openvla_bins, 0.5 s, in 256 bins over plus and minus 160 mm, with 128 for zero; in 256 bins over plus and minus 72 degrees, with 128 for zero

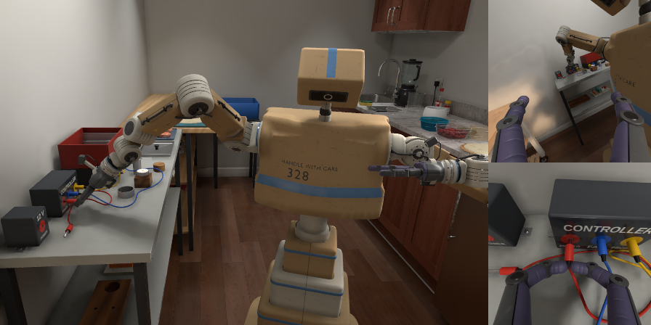R -511 123 1061, -71 68 17, -10 -34 94, 3, tips 0 -11 130, 0 8 131. L 348 21 892, -99 -2 17, 17 -6 98, 126, tips 0 75 146, 0 -74 147. Base. Camera 525, 3 -94 -34

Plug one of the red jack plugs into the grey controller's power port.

114 128 126 128 128 128 0 128 148 113 128 105 102 129 128 128 128 128 128 255 128 128 128 128 128 128 128 128 128
